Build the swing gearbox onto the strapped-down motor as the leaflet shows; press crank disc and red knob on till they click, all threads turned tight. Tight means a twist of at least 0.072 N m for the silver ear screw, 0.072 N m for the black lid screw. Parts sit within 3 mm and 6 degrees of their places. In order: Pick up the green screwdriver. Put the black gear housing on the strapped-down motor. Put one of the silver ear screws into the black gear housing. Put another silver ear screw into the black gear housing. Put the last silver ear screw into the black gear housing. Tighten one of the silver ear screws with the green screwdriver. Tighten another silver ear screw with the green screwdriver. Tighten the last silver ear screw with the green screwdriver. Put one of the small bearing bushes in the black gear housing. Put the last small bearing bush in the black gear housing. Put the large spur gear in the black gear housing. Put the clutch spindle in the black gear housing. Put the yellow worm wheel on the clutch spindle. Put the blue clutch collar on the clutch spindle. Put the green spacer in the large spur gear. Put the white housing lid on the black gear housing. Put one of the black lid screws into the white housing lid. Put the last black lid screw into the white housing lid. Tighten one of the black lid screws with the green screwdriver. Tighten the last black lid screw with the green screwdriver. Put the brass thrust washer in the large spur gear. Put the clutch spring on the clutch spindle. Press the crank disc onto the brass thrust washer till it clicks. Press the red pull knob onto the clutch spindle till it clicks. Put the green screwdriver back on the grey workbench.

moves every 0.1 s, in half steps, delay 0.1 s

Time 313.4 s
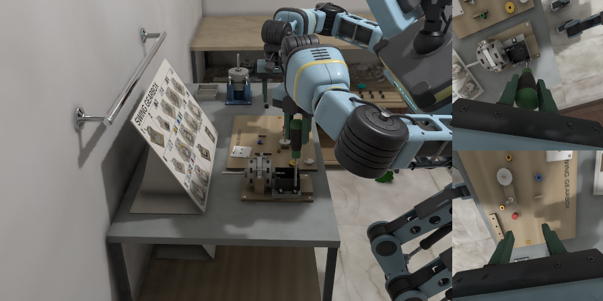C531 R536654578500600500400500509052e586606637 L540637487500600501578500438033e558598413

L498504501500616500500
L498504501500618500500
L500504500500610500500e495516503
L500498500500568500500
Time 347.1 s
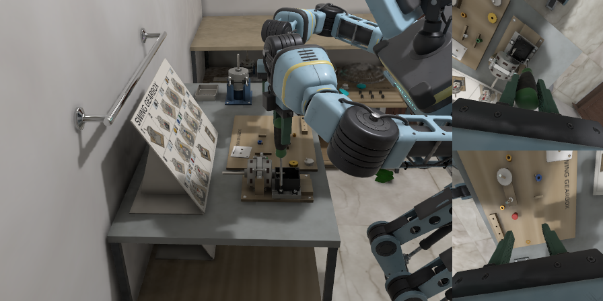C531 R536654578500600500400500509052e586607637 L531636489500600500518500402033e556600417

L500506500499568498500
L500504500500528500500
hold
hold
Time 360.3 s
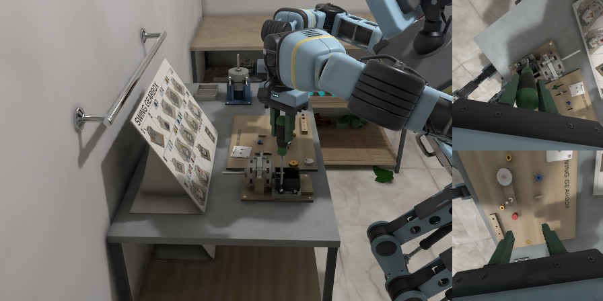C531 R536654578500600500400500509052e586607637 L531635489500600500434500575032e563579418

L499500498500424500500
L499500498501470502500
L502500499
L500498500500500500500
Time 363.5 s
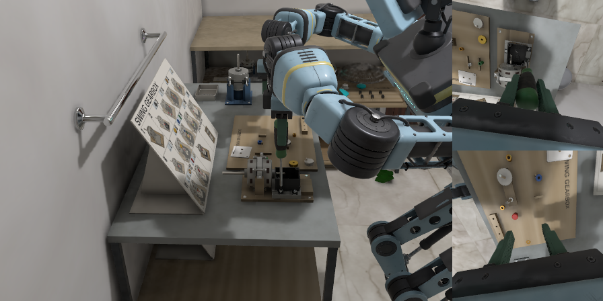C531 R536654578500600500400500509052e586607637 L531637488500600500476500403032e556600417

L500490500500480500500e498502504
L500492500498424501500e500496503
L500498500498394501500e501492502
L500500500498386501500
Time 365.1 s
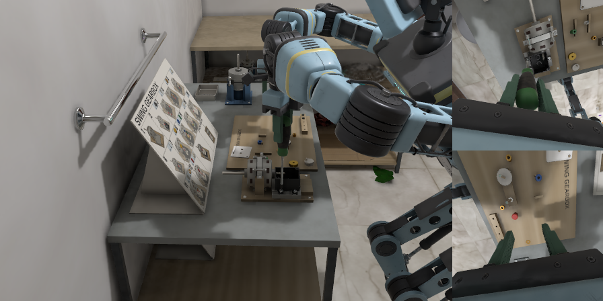C531 R536654578500600500400500509052e586607637 L531635489500600500549500587032e559590417

L498498501500384500500e508476504
L497500500498384501500
L500498500498382501500
L502500499498384501500e511474502
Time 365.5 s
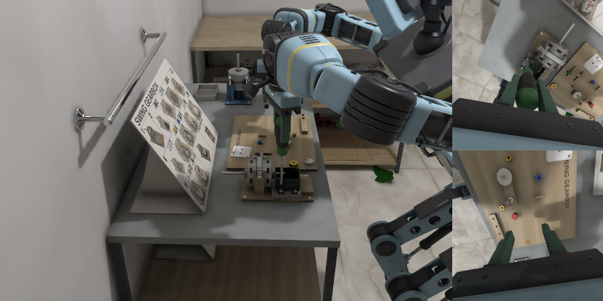C531 R536654578500600500400500509052e586607637 L531636489500600500465500594032e560585417

L500500500498386501500
L499498498498384501500
L500498500500414500500e510480503
L500500500500460500500
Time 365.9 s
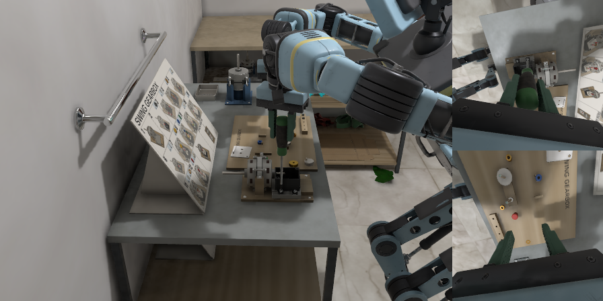C531 R536654578500600500400500509052e586607637 L531635489500600500407500537032e562580418

L500500500
hold
L500500500500500500500
L500504500
L500512500
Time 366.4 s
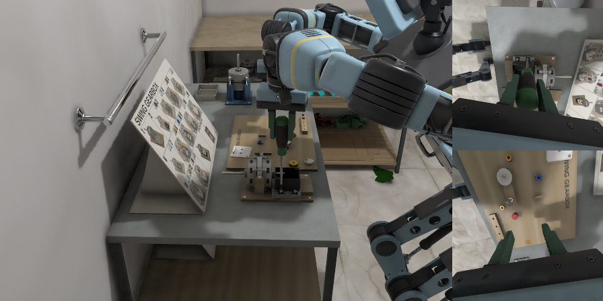C531 R536654578500600500400500509052e586607637 L531635489500600500404500529032e563578418

L500512500501530502500
L500504500501576502500
L500504500500606500500e491522494
L498504501500616500500
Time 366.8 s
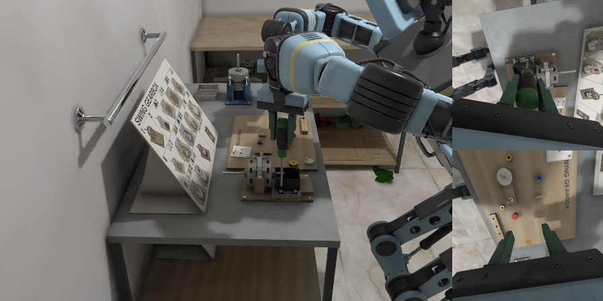C531 R536654578500600500400500509052e586607637 L531637489500600500410500543032e562581418

L498504501502616499500e490524497
L500504500502618499500
L500504500502618499500e490526497
L500504500502618499500
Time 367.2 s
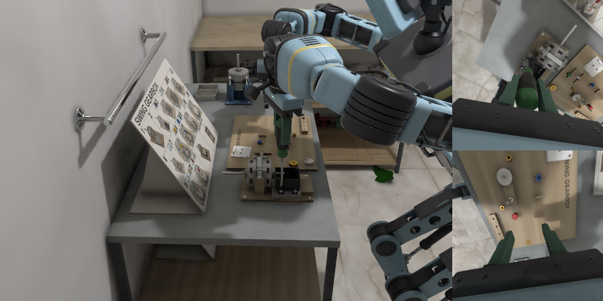C531 R536654578500600500400500509052e586607637 L531637489500600500473500596032e560586417

L500504500502616499500e493520497
L500504500502616499500
L500504500502618499500e493522497
L502504499502616499500
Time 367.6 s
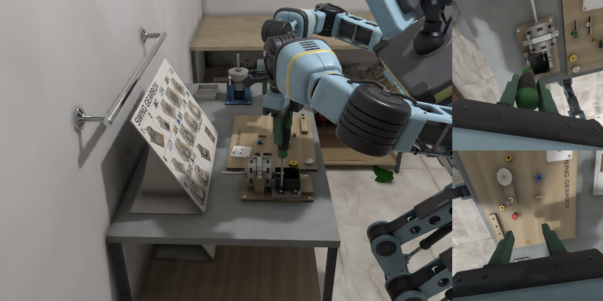C531 R536654578500600500400500509052e586607637 L531637489500600500565500576032e558590417

L500504497502616499500e494518499
L499504498502616499500
L499506498502618499500e494518502
L500506500500618500500
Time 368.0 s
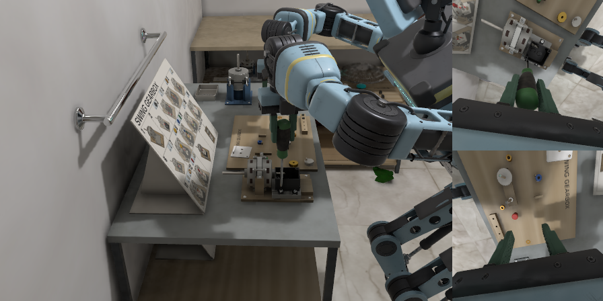C531 R536654578500600500400500509052e586607637 L531637489500600500600500500032e557594416

L500506500500618500500
L499506498500616500500e496518501
L499506498500616497500
L499506498500618497500e497514500
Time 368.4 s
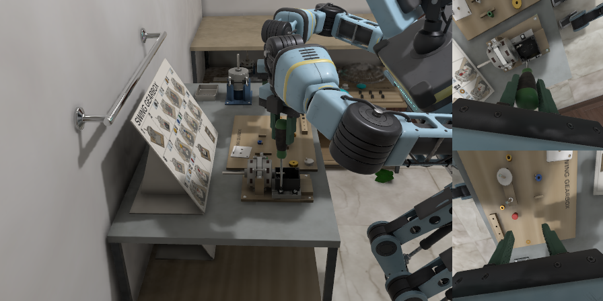C531 R536654578500600500400500509052e586607637 L531637489499600500565500424032e556598417

L499506498500618500500
L499506498500618500500
L499500498500588500500e498506501
L499494498499540498500e503486500
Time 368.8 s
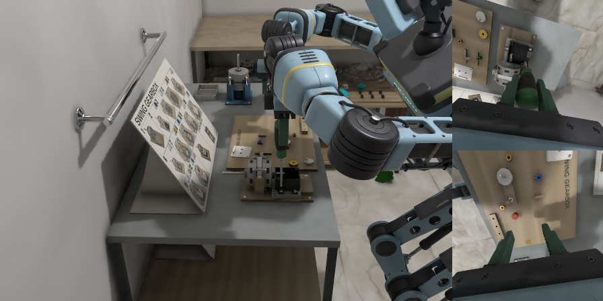C531 R536654578500600500400500509052e586607637 L531637488500600500484500401032e555601417

L499490498500480500500e508470497
L500492500498424501500e509466499
L500496500498394501500e508474497
L502500499498386501500
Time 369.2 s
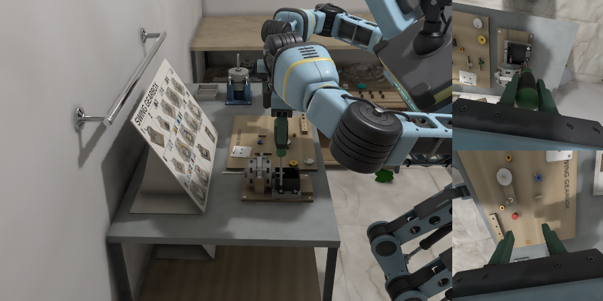C531 R536654578500600500400500509052e586607637 L531636488500600500493500400032e557596417

L500498500498386501500e506482498
L501500502500384500500
L501498502500386500500e506482501
L501500502498384501500
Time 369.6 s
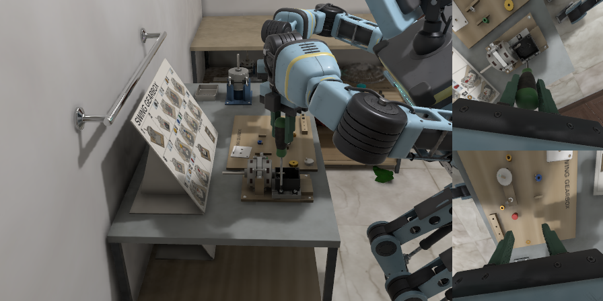C531 R536654578500600500400500509052e586607637 L531636488500600500570500429032e558593416

L501498502498386501500e507478500
L501500502500392500500
L498500501501392502500
L498500501498388501500
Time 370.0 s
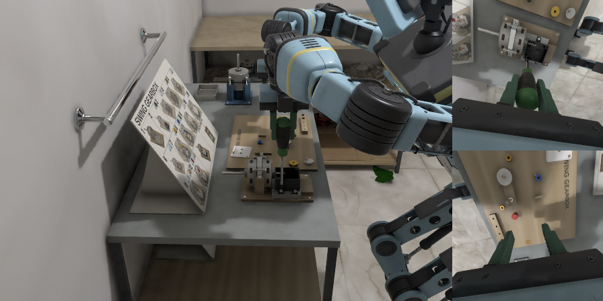C531 R536654578500600500400500509052e586607637 L531635489500600500600500495032e559589417

L500498500498384501500
L500500500500384500500
L500500500500384500500e508480501
L498498501500386500500
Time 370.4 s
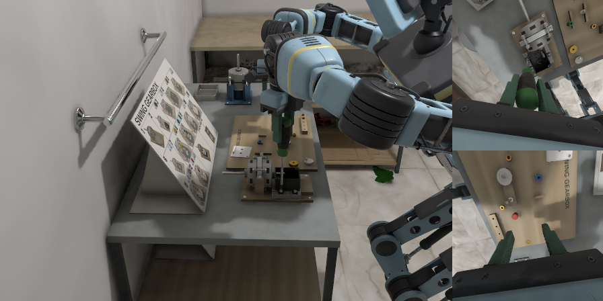C531 R536654578500600500400500509052e586607637 L531636489500600500570500571032e560586417

L498498501498384501500e511472505
L498500501498384501500
L499500498498384501500e513470505
L499500498501384502500
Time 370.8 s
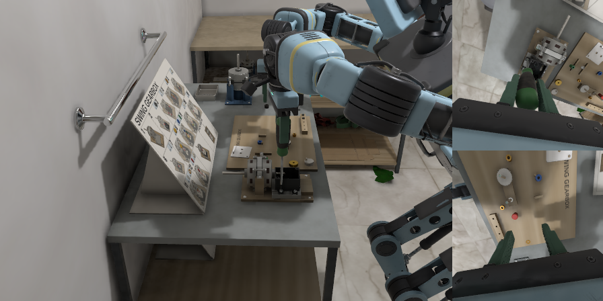C531 R536654578500600500400500509052e586607637 L531636489500600500480500598032e562581418

L500498500501384502500
L502498499500386500500e511474509
L499498498498406501500
L500498500498450501500
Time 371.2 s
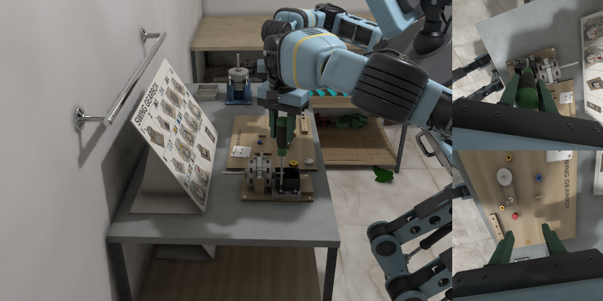C531 R536654578500600500400500509052e586607637 L531636489500600500418500558032e565575419

hold
hold
hold
L500508500
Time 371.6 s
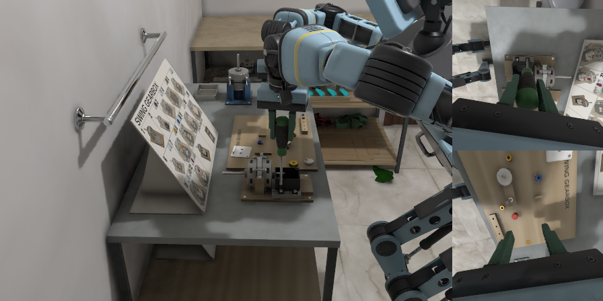C531 R536654578500600500400500509052e586607637 L531636489500600500404500528032e565574420

L499514498502508499500e489524491
L499510498502548499500e474556487
L500506500502592499500
L500506500502612499500
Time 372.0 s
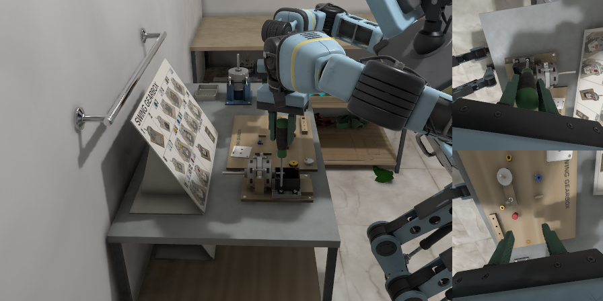C531 R536654578500600500400500509052e586607637 L531637489500600500414500551032e563579418

L500506500502616499500
L500506500502618499500e489528498
L500506500502618499500
L500506500502618499500e493520497
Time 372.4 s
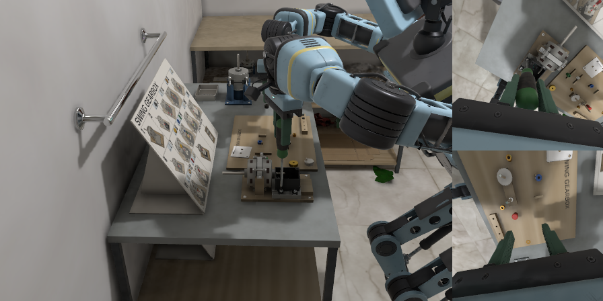C531 R536654578500600500400500509052e586607637 L531637489500600500482500598032e560586417

L500506500502616499500
L502506499502612499500e497508500
L502506499502610499500
L502506499500612500500
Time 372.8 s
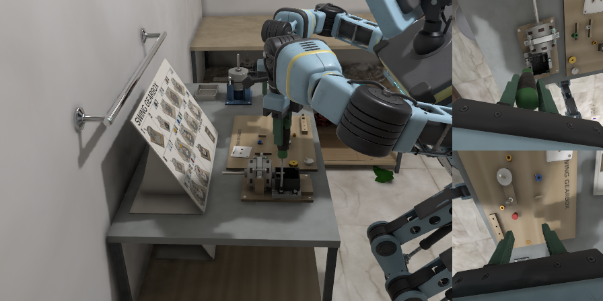C531 R536654578500600500400500509052e586607637 L531637489500600500553500585032e559590416

L500506500500614500500e494518499
L500506500499618498500
L499506498499618498500
L500506497502616499500e494520499
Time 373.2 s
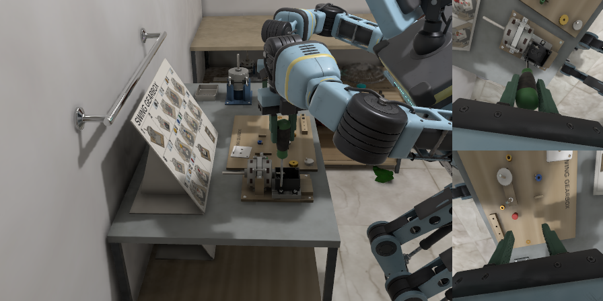C531 R536654578500600500400500509052e586607637 L531637489500600500600500506032e558593416

L500506497502618499500
L500506497500616500500e496516501
L499506498500616500500
L499506498500618500500e497512500
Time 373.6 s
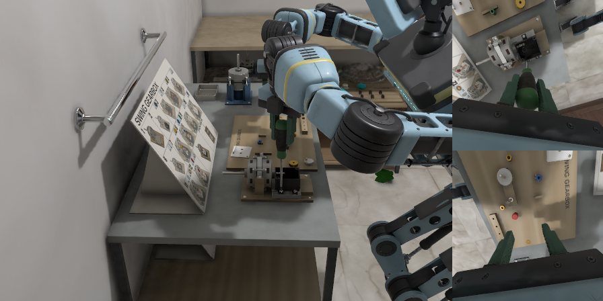C531 R536654578500600500400500509052e586607637 L531637488500600501570500428032e557597416

L499506498500618500500
L499506498500618500500
L497506500500616500500e495518503
L497500500500578500500
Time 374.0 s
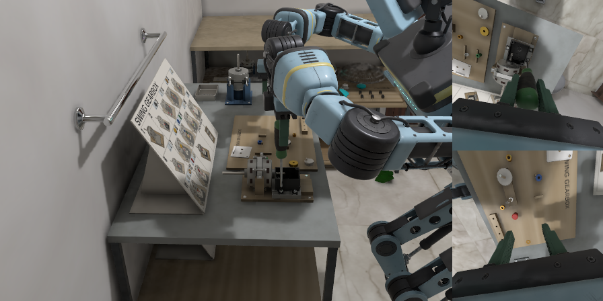C531 R536654578500600500400500509052e586607637 L531637488500600501490501400032e556600416

L499492498
L500490500498470501500
L500494500498416501500
L500498500498390501500
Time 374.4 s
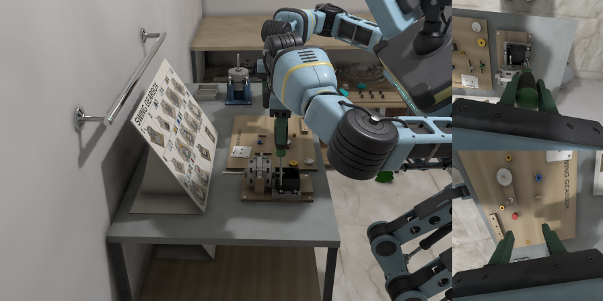C531 R536654578500600500400500509052e586607637 L531636488500600500477500403032e556601417

L500500500500386500500
L501500502500384500500
L503500500500384500500e504482499
L501498502498384501500
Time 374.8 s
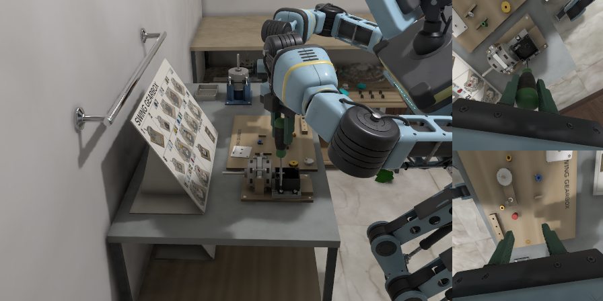C531 R536654578500600500400500509052e586607637 L531636488500600500566500425032e556599417

L500498500498384501500
L501500502500384500500e506480498
L500500500500384500500
L498498501500384500500
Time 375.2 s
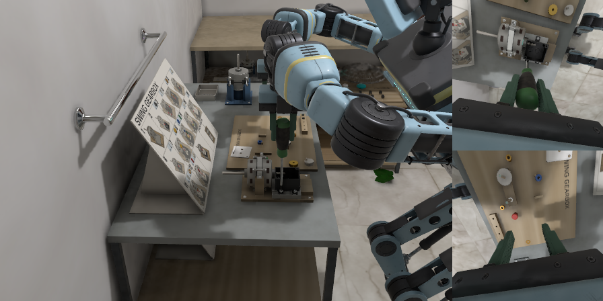C531 R536654578500600500400500509052e586607637 L531636489500600500600500501032e557595416

L500500500499384498500e504484502
L500500500499384498500
L498498501498384501500e507478500
L498500501498382501500
